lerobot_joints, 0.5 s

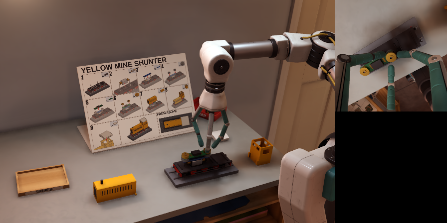R joints 116 29 -100 101 -74 86 49, 484 -19 104, 0 0 -100, -94 -35 0, 29, tips 0 -21 200, 18 11 199, -18 11 199. Torso joints 263. Camera -419 768 878, 72 -50 -48, -54 -84 5
{"j1.pos": 115.8, "j2.pos": 29.1, "j3.pos": -100.4, "j4.pos": 100.6, "j5.pos": -73.7, "j6.pos": 86.3, "j7.pos": 49.1, "grip.pos": 17, "thumb_x.pos": 0.0, "thumb_y.pos": -21.2, "thumb_z.pos": 199.5, "index_x.pos": 17.9, "index_y.pos": 10.6, "index_z.pos": 199.5, "middle_x.pos": -18.1, "middle_y.pos": 10.6, "middle_z.pos": 199.5, "t1.pos": 262.7}

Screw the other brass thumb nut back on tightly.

{"j1.pos": 111.1, "j2.pos": 29.4, "j3.pos": -94.8, "j4.pos": 100.4, "j5.pos": -77.3, "j6.pos": 90.2, "j7.pos": -28.7, "grip.pos": 17, "thumb_x.pos": 0.0, "thumb_y.pos": -21.4, "thumb_z.pos": 199.6, "index_x.pos": 17.6, "index_y.pos": 10.7, "index_z.pos": 199.1, "middle_x.pos": -18.3, "middle_y.pos": 10.7, "middle_z.pos": 199.6, "t1.pos": 265.1}
